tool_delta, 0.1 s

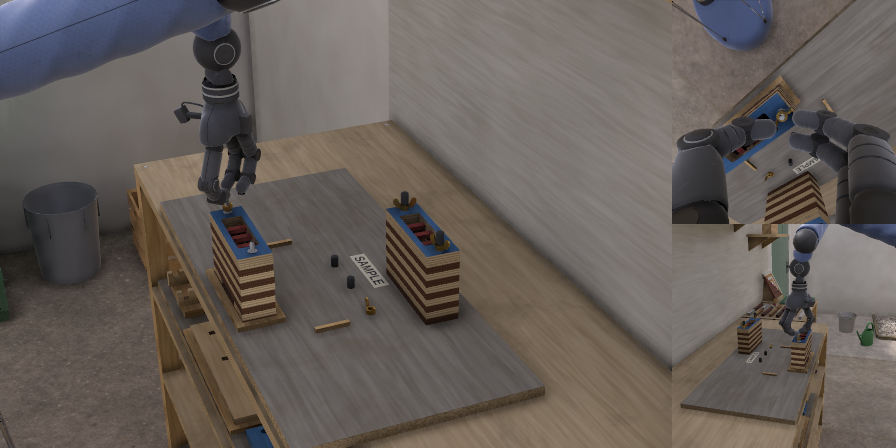R -205 846 1711, 0 100 1, 38 -1 93, 16, tips 0 -21 159, 15 19 161, -15 17 160. Base. Camera 1025, -1 47 88, 100 3 0

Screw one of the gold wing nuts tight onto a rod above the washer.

R502500501500500450501t500500500i500500499m500502500 B500500500
